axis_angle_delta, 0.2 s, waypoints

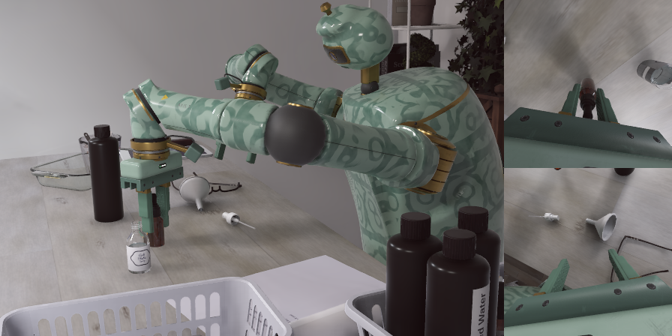R 447 -47 98, 30 36 -88, 76 -65 0, 74. L 614 216 42, 1 0 -100, 65 76 1, 29. Camera 559 1379 415, -10 -97 -24, -99 11 -3

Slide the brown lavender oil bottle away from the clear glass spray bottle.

right position: 0.2 -0.1 0.0; rotation: 0.73 -0.69 -0.01 1.6
left position: 0.0 0.0 0.0; gripper: 2.3
